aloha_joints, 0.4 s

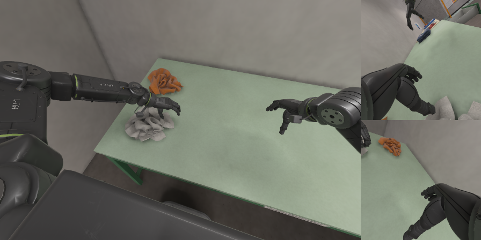R joints 48 59 -46 120 56 -73 31, 505 -214 1023, 0 0 -100, 94 35 0, 81, tips 13 -11 103, 18 89 104, 3 90 105, -10 90 102, -23 85 87. L joints 86 56 -122 94 -24 21 92, 508 190 891, 10 -23 -97, -39 89 -25, 66, tips 13 0 105, 17 -78 105, 3 -78 105, -10 -79 102, -23 -79 90. Torso joints 775. Base. Head 17 54. Camera 123 22 1435, 56 17 -81, 29 -96 0
[1.506, 0.980, -2.126, 1.639, -0.413, 0.372, 1.612, 0.82, 0.013, 0.000, 0.105, 0.017, -0.078, 0.105, 0.003, -0.078, 0.105, -0.010, -0.079, 0.102, -0.023, -0.079, 0.090, 0.841, 1.022, -0.805, 2.089, 0.984, -1.280, 0.539, 1.00, 0.013, -0.011, 0.103, 0.018, 0.089, 0.104, 0.003, 0.090, 0.105, -0.010, 0.090, 0.102, -0.023, 0.085, 0.087, 0.775, 0.000, 0.000, 0.000, 0.299, 0.948]

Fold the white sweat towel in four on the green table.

[1.502, 1.062, -2.156, 1.834, -0.362, -0.015, 1.699, 0.82, 0.013, 0.000, 0.104, 0.017, -0.078, 0.105, 0.003, -0.078, 0.105, -0.011, -0.079, 0.102, -0.023, -0.079, 0.090, 0.842, 1.022, -0.806, 2.088, 0.983, -1.281, 0.539, 1.00, 0.012, -0.011, 0.103, 0.018, 0.088, 0.104, 0.003, 0.090, 0.105, -0.010, 0.090, 0.103, -0.023, 0.087, 0.086, 0.775, 0.000, 0.000, 0.000, 0.298, 0.948]
